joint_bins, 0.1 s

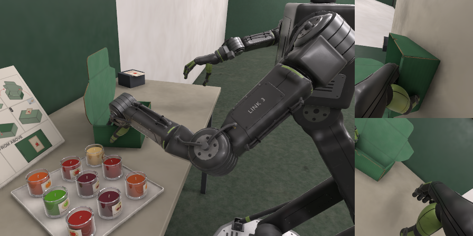R joints -36 79 16 136 24 -40 57, 406 -305 927, 33 7 -94, 93 16 33, 75, tips 15 2 125, 21 92 125, 4 92 125, -12 92 122, -27 91 109. L joints 39 25 -39 78 65 -54 -80, 598 115 812, 56 0 -83, 0 100 1, 3, tips 12 -36 122, 19 -57 123, 4 -53 128, -12 -52 121, -28 -51 109. Torso joints 421. Base. Camera 194 819 1257, 23 -88 -42, -96 -26 2

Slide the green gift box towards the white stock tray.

128 128 128 128 128 128 128 199 128 128 128 128 128 128 128 128 128 128 128 128 128 128 128 130 128 128 125 134 126 120 0 128 128 128 128 128 128 128 128 128 128 128 128 128 128 128 128 128 128 128
